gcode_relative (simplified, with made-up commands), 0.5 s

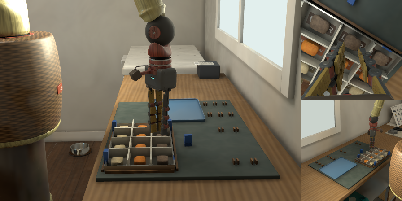R 554 -210 94, -1 0 -100, 58 -82 -1, 26. Camera 583 -1283 487, -5 96 -28, 100 5 -2

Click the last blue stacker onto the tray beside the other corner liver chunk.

G91 G1 X54.5 Y31.5 Z-0.9 A-0.2 B-0.3 C-20.4 S26.1
